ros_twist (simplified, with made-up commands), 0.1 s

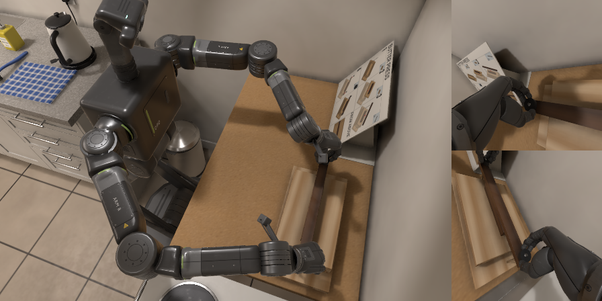R 621 -282 145, 0 0 -100, 78 62 0, 23, tips 14 28 124, 24 65 125, 7 68 125, -10 40 60, -21 40 54. L 623 78 148, 0 1 -100, -80 -60 0, 23, tips 17 -28 124, 24 -67 125, 6 -66 125, -10 -40 59, -21 -40 54. Base. Camera 560 -573 1045, -25 53 -81, 94 34 -6

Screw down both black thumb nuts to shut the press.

right_twist: {linear: {x: 0.000, y: 0.000, z: 0.000}, angular: {x: -0.01, y: 0.01, z: -1.48}}
right_gripper: {position: 0.009}
right_thumb: {thumb_x: 0.000, thumb_y: 0.000, thumb_z: 0.000}
right_index: {index_x: 0.000, index_y: 0.000, index_z: 0.000}
right_middle: {middle_x: 0.000, middle_y: 0.000, middle_z: 0.000}
right_ring: {ring_x: 0.001, ring_y: 0.005, ring_z: -0.015}
right_little: {little_x: -0.002, little_y: 0.005, little_z: -0.010}
left_twist: {linear: {x: -0.001, y: -0.003, z: 0.000}, angular: {x: 0.02, y: -0.01, z: -1.52}}
left_gripper: {position: 0.009}
left_thumb: {thumb_x: 0.000, thumb_y: 0.000, thumb_z: 0.000}
left_index: {index_x: 0.000, index_y: 0.000, index_z: 0.000}
left_middle: {middle_x: 0.000, middle_y: 0.000, middle_z: 0.000}
left_ring: {ring_x: 0.000, ring_y: 0.000, ring_z: 0.000}
left_little: {little_x: 0.000, little_y: 0.000, little_z: 0.000}
cmd_vel: {linear: {x: 0.000, y: 0.000}, angular: {z: 0.00}}
